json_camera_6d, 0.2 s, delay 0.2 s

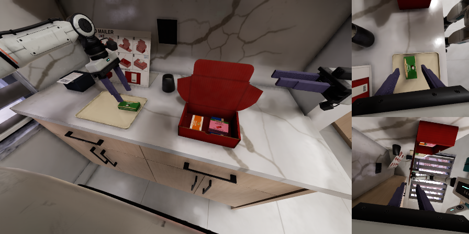R 327 -124 370, -96 -20 18, -27 71 -65, 39. L -245 -110 553, 22 68 70, -17 73 -66, 76. Base. Head 16 48. Camera 1347, 0 -67 -74
{"right": {"position": [0.327, -0.124, 0.370], "rotation": [0.002, 0.674, 0.739, -0.271, 0.712, -0.648], "gripper": 0.039}, "left": {"position": [-0.245, -0.110, 0.553], "rotation": [0.961, -0.030, -0.274, -0.167, 0.729, -0.663], "gripper": 0.076}, "base": [0.000, 0.000, 0.000], "head": [0.280, 0.834]}

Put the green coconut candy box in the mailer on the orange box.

{"right": {"position": [0.328, -0.123, 0.371], "rotation": [0.002, 0.674, 0.739, -0.270, 0.712, -0.648], "gripper": 0.039}, "left": {"position": [-0.245, -0.105, 0.559], "rotation": [0.962, -0.011, -0.273, -0.179, 0.731, -0.658], "gripper": 0.076}, "base": [0.000, 0.000, 0.000], "head": [0.280, 0.834]}
